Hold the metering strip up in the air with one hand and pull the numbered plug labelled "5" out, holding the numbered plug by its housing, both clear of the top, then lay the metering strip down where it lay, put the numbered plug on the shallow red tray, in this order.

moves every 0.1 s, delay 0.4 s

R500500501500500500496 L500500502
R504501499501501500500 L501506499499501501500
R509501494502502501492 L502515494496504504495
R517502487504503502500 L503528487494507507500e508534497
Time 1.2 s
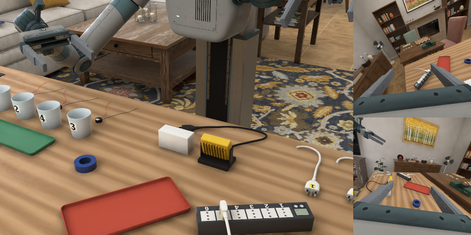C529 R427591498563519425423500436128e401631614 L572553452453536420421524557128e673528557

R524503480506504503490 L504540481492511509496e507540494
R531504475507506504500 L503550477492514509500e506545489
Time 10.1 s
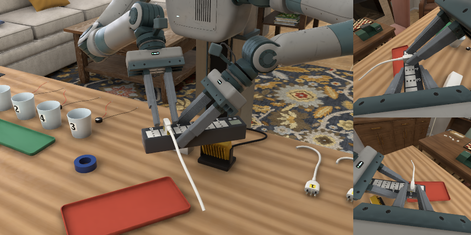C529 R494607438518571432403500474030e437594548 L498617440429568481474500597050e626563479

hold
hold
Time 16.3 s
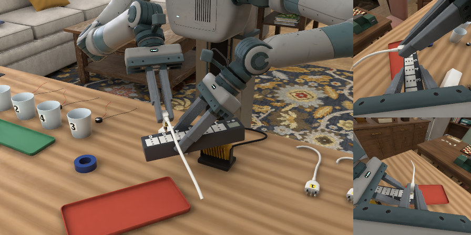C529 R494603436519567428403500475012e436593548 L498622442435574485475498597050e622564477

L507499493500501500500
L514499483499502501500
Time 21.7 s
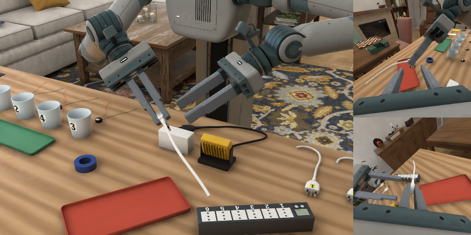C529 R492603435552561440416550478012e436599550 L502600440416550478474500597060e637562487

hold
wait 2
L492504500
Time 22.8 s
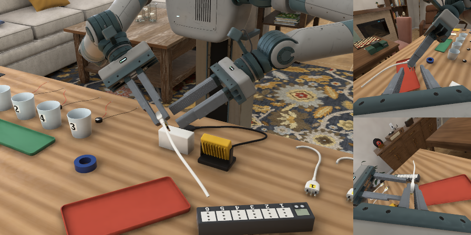C529 R492603435552561440416550478012e436599550 L497603438416550479476500597048e634563484

hold
hold
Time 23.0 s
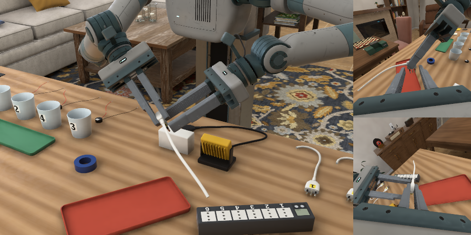C529 R492603435552561440416550478012e436599550 L494605437416550479476500597048e630564482

hold
L499500502500500500460
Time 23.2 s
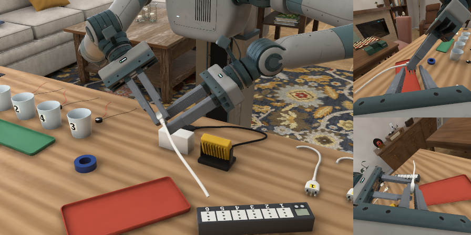C529 R492603435552561440416550478012e436599550 L491607437416550479476500597048e628565481

L499500502500500500460
L499500501500500500464
L500500501
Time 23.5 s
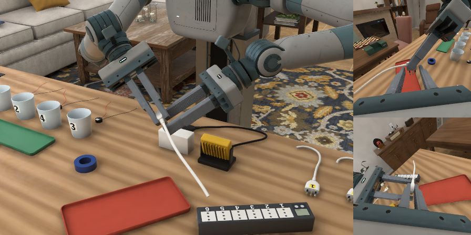C529 R492603435552561440416550478012e436599550 L491607437416550479475500597048e628565480

hold
hold
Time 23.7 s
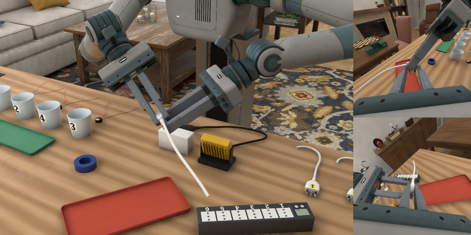C529 R492603435552561440416550478012e436599550 L491607437416550479476500597032e628565480

hold
R500500502500499500522
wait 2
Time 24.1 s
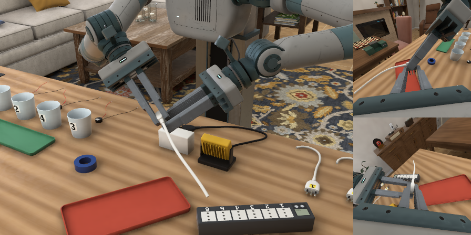C529 R492603435552561440416550478012e436599550 L491607437416550479476500597031e628565480

R500500502500500500500
R499499503
R494494508
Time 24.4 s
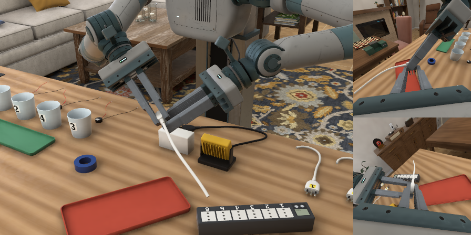C529 R492603435552561440416550478021e436599550 L491607437416550479475500597031e628565480

R488486515500500500520e491499503 L499501502500501499500
R481477524 L498502502500505497500
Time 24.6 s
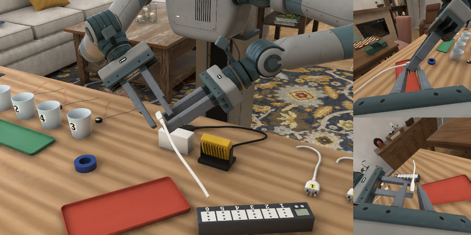C529 R492603435552561440416550478034e436598550 L491607437416550479475500597031e628565480

R476471530500500500540 L498503501499511494500
R472468533500500500530 L497503501499516492500
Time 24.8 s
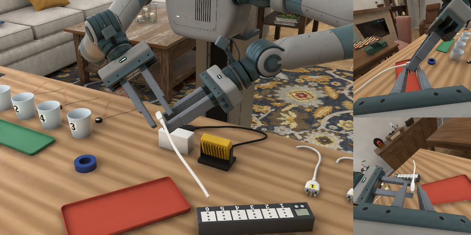C529 R492603435552561440416550478034e436598550 L491607437416550479475500597031e628565480

R472468534500500500524 L497503501500519491500
R476472530 L497503501500520490500
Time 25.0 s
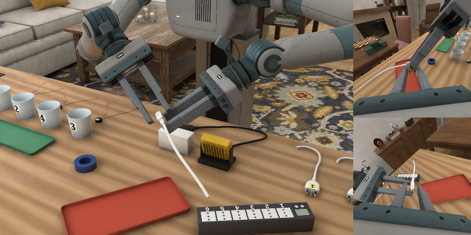C529 R490601437552561440416550478036e434599551 L491607437416550479476500597031e627565480

R481478524 L497503501500520490500e470499485
R489486515 L497503501499520490500
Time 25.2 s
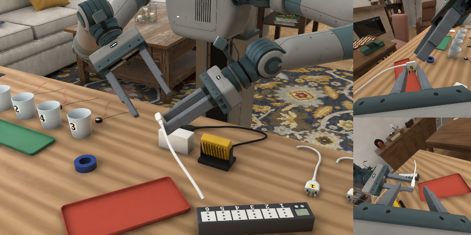C529 R485595443552561440416550478084e430599553 L491608437417554485483501599031e626565479

R495494508 L498504501498520490500
L499504500498520490500
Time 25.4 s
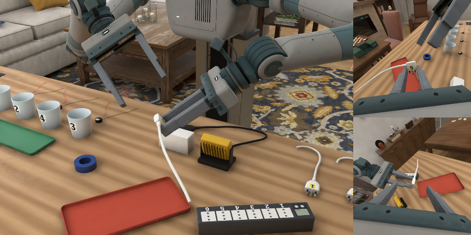C529 R480590448552561440416550478100e425598555 L490608436419558494494502600031e623565478

L499504499497520490500
L499503499497520491500
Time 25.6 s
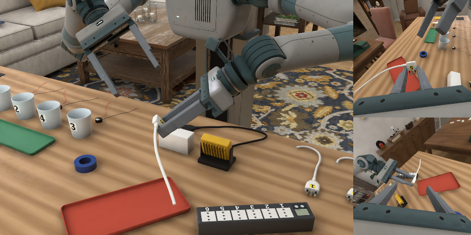C529 R477586452552561440416550478100e421597557 L490609436423563504507502600031e619566475

L499504499496520491500
L499504499495520491500
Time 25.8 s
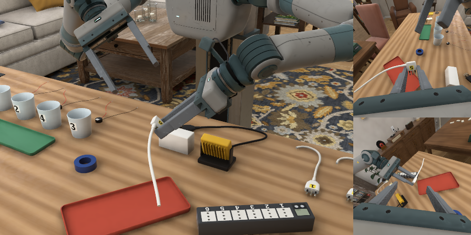C529 R476585453552561440416550478100e420596558 L490610436427568513519502598031e613565473

L500504499495520491500
L500504498494520491500
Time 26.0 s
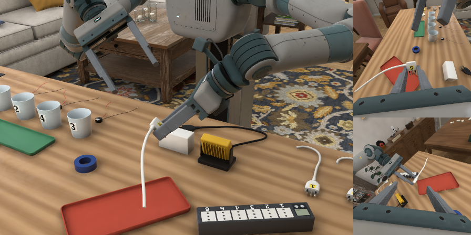C529 R476585453552561440416550478100e420596558 L490610436433572520531502595031e607565470

R500500502 L500505498494520491500
L500509497494520491500e457488494
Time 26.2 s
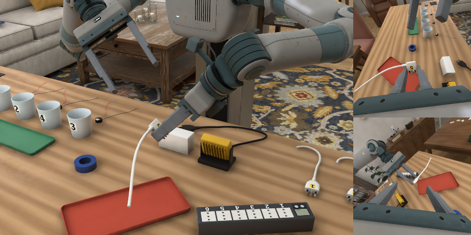C529 R476585453552561440416550478100e420596558 L489611435440575527542502591031e601565468

L499516496494520491500e454491495
L499527494493520492500e456498497
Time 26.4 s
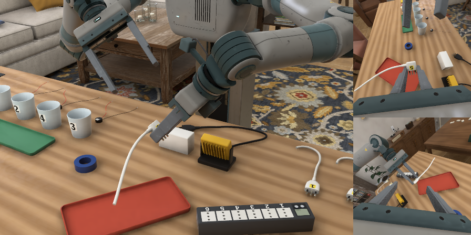C529 R476585453552561440416550478100e420596558 L489612435447579531553502585031e594564466

L498536493493519493500e457507499
L498539494493516494500
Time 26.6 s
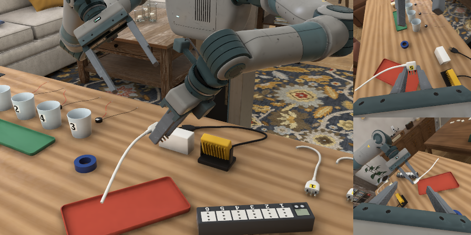C529 R476585453552561440416550478100e420596558 L489612434456583534563502578031e588562465

L498535495495512496500
L499523498496508498500
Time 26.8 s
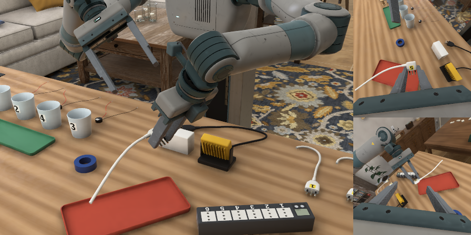C529 R476585453552561440416550478100e420596558 L490614433462585536570501572031e581561464

L500511499
hold
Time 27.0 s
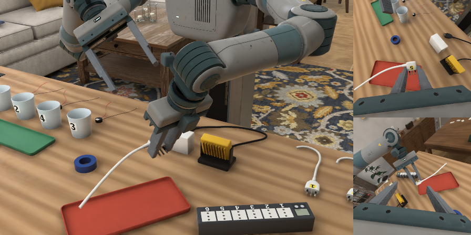C529 R476585453552561440416550478100e420596558 L489620432470588537578500563031e574561464

hold
hold
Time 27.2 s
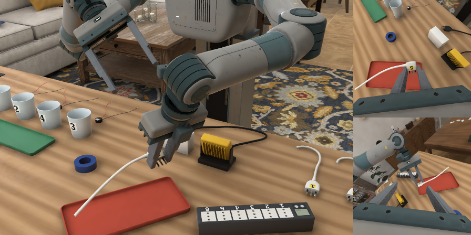C529 R476585453552561440416550478100e420596558 L489628430477590536584500555031e569564464

hold
L499510503
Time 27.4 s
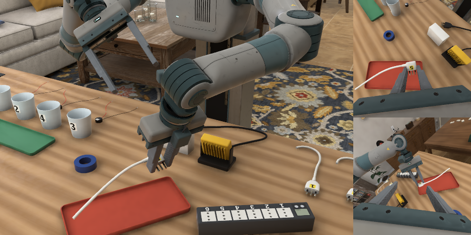C529 R476585453552561440416550478100e420596558 L489629430478591536585500553031e568565464

L499520504
L499530505
L499534504500499500500
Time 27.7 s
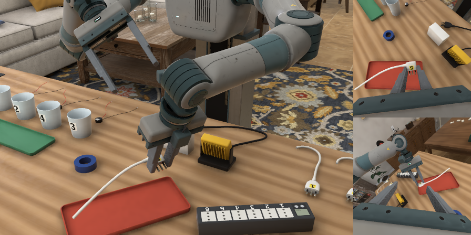C529 R476585453552561440416550478100e420596558 L489629430478591536585500553031e567565464

L499533504
L499528503
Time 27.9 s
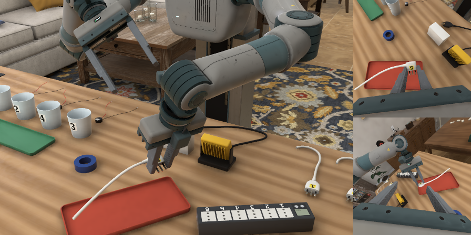C529 R476585453552561440416550478100e420596558 L489631430478591536585500553031e567565464

L500522502
L500517501
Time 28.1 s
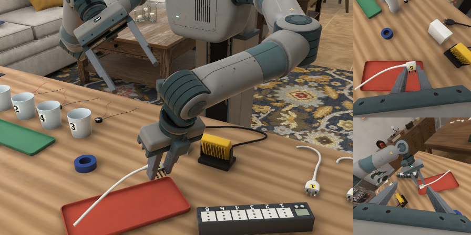C529 R476585453552561440416550478100e420596558 L488636431478591536585500553031e567567464

L500511501
L500506502500500500513
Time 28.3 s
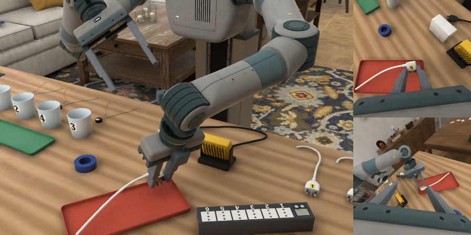C529 R476585453552561440416550478100e420596558 L488642431478591536584500554031e567571464

L500502502
hold
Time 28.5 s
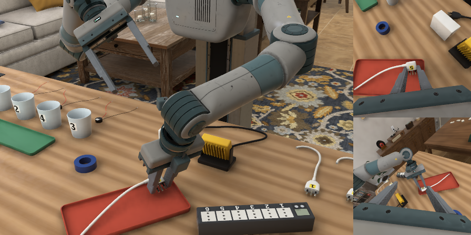C529 R476585453552561440416550478100e420596558 L488646431477591536584500554031e566573465

hold
hold
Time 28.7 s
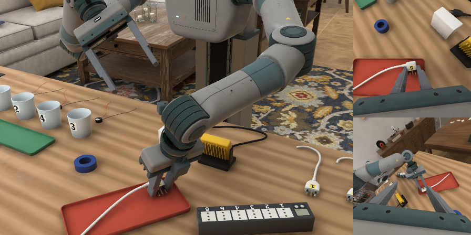C529 R476585453552561440416550478100e420596558 L488648431477591536584500554031e566574465

hold
hold
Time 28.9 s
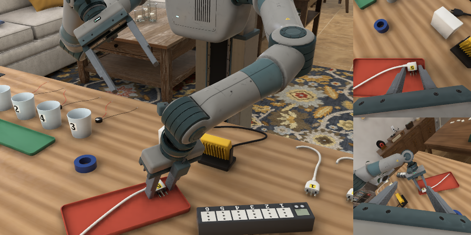C529 R476585453552561440416550478100e420596558 L488648431477591536584500554044e566574465

hold
L500499502
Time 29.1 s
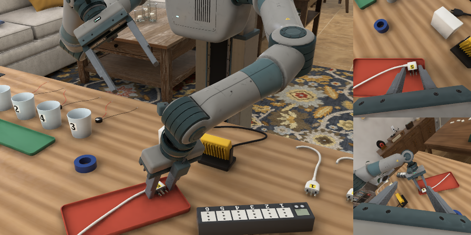C529 R476585453552561440416550478100e420596558 L488648431477591536584500554044e566574465

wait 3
L501489500
L502478498500500500517
L505464494
L507456491500500500525
L509451487
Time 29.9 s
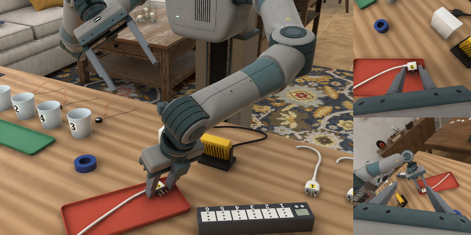C529 R476585453552561440416550478100e420596558 L488648431477591536584500554044e566574465

L510451485500500499513
L509457487
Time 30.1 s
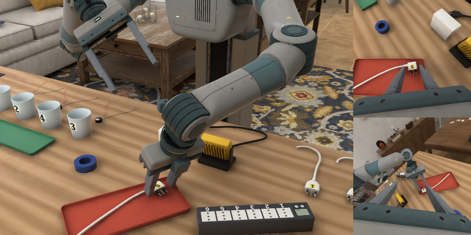C529 R476585453552561440416550478100e420596558 L488645431477591536584500554062e566573465

L507466490
L505479495
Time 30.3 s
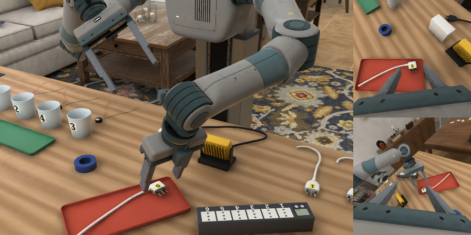C529 R476585453552561440416550478100e420596558 L490638429477591536584500554087e567569464

hold
hold
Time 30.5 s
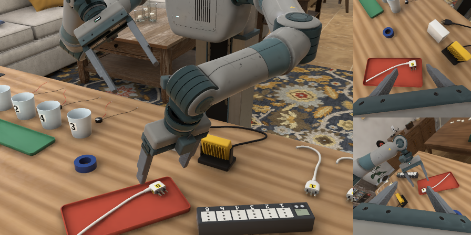C529 R476585453552561440416550478100e420596558 L491629427477591536584500554100e567565464

hold
hold
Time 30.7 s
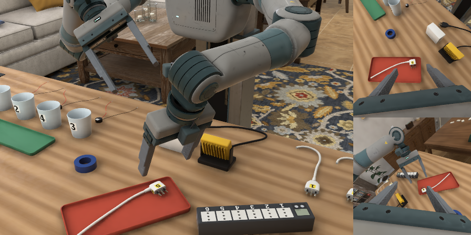C529 R476585453552561440416550478100e420596558 L493623424478591536584499554100e566562464

hold
hold
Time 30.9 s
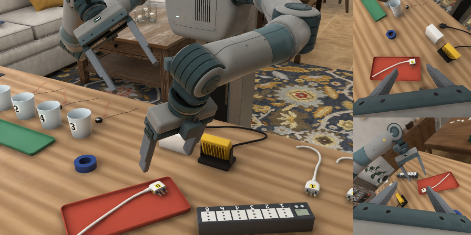C529 R476585453552561440416550478100e420596558 L493620423478591536584499554100e565560464

hold
hold
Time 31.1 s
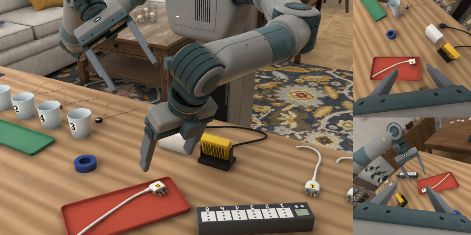C529 R476585453552561440416550478100e420596558 L493620423478591536584499554100e565560464

hold
hold
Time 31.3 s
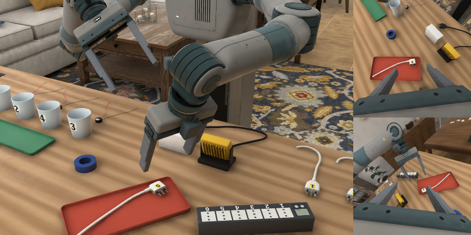C529 R476585453552561440416550478100e420596558 L493620423478591536584499554100e565560464

hold
hold
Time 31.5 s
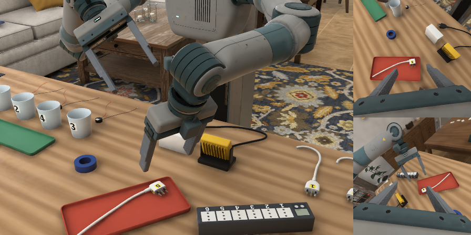C529 R476585453552561440416550478100e420596558 L493620423478591536584499554100e565560464

hold
hold
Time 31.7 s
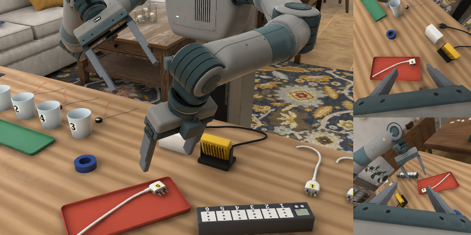C529 R476585453552561440416550478100e420596558 L493620423478591536584499554100e565560464

done
